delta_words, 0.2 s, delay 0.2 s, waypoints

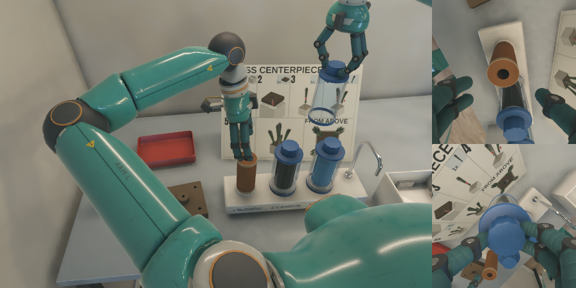R 274 362 642, 0 100 -1, 71 -1 -70, 32, tips 0 -24 145, 12 26 146, -12 24 146. L 57 489 514, 20 98 -4, 20 0 98, 74, tips 0 46 146, 12 -45 146, -12 -45 146. Base. Camera 710, -3 69 72, 100 4 0

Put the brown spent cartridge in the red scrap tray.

R left 1 close 14t500529487i500473490m500477491 L down 53 near 2 tipaway 0 close 1t500500500i500500500m500500500 B500500500
